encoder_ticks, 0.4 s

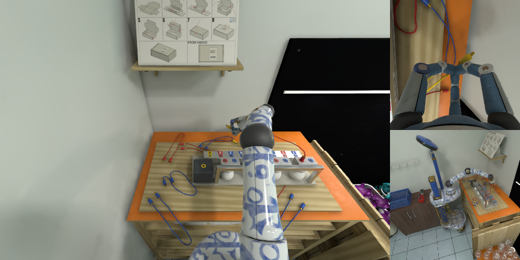R joints 2 58 -31 60 68 63 -30, 748 -78 995, 44 40 -80, 88 -37 30, 0, tips 0 -6 133, 3 3 133, -7 4 134. Torso joints 568. Base. Head 0 40. Camera 25 149 1602, 76 0 -64, 0 -100 0
2074,2703,1693,2731,2818,2770,1705,0,0,-6,133,3,3,133,-7,4,134,568,0,0,2048,2049,2505

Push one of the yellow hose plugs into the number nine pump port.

2052,2675,1709,2681,2780,2844,1706,32,0,18,109,-23,-13,96,23,-14,95,568,0,0,2049,2049,2505
